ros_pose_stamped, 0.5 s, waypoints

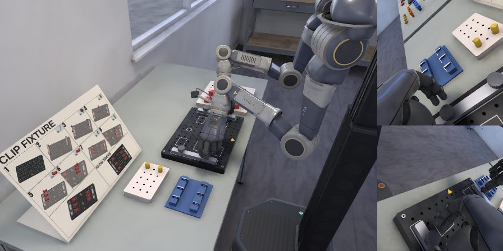R 387 -65 49, -1 0 -100, -45 89 0, 33, tips 14 22 124, 24 70 125, 6 71 125, -10 40 66, -21 39 59. L 388 235 49, 0 0 -100, -4 -100 0, 33, tips 16 -23 124, 24 -71 126, 6 -71 125, -10 -40 66, -21 -39 60. Base. Camera 196 962 709, 28 -76 -59, -94 -35 1
right_pose: {position: {x: 0.3871, y: -0.0645, z: 0.0493}, orientation: {x: 0.230, y: -0.973, z: -0.002, w: 0.002}}
right_gripper: {position: 0.0330}
right_thumb: {thumb_x: 0.0145, thumb_y: 0.0224, thumb_z: 0.1238}
right_index: {index_x: 0.0238, index_y: 0.0704, index_z: 0.1252}
right_middle: {middle_x: 0.0064, middle_y: 0.0705, middle_z: 0.1246}
right_ring: {ring_x: -0.0098, ring_y: 0.0403, ring_z: 0.0659}
right_little: {little_x: -0.0213, little_y: 0.0388, little_z: 0.0594}
left_pose: {position: {x: 0.3882, y: 0.2354, z: 0.0493}, orientation: {x: -1.000, y: 0.020, z: 0.001, w: 0.001}}
left_gripper: {position: 0.0335}
left_thumb: {thumb_x: 0.0156, thumb_y: -0.0225, thumb_z: 0.1242}
left_index: {index_x: 0.0244, index_y: -0.0713, index_z: 0.1258}
left_middle: {middle_x: 0.0058, middle_y: -0.0707, middle_z: 0.1250}
left_ring: {ring_x: -0.0098, ring_y: -0.0405, ring_z: 0.0661}
left_little: {little_x: -0.0210, little_y: -0.0393, little_z: 0.0596}
base: {forward: 0.0000, left: 0.0000, turn_left: 0.000}

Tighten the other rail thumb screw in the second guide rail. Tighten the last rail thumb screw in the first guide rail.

right_pose: {position: {x: 0.3874, y: -0.0641, z: 0.0375}, orientation: {x: 0.230, y: -0.973, z: -0.002, w: 0.002}}
right_gripper: {position: 0.0319}
right_thumb: {thumb_x: 0.0150, thumb_y: 0.0240, thumb_z: 0.1239}
right_index: {index_x: 0.0238, index_y: 0.0684, index_z: 0.1252}
right_middle: {middle_x: 0.0064, middle_y: 0.0691, middle_z: 0.1246}
right_ring: {ring_x: -0.0097, ring_y: 0.0402, ring_z: 0.0653}
right_little: {little_x: -0.0207, little_y: 0.0389, little_z: 0.0590}
left_pose: {position: {x: 0.3882, y: 0.2353, z: 0.0357}, orientation: {x: -1.000, y: 0.020, z: 0.000, w: 0.001}}
left_gripper: {position: 0.0319}
left_thumb: {thumb_x: 0.0150, thumb_y: -0.0246, thumb_z: 0.1242}
left_index: {index_x: 0.0239, index_y: -0.0684, index_z: 0.1253}
left_middle: {middle_x: 0.0063, middle_y: -0.0688, middle_z: 0.1250}
left_little: {little_x: -0.0217, little_y: -0.0394, little_z: 0.0592}
base: {forward: 0.0001, left: 0.0000, turn_left: 0.000}
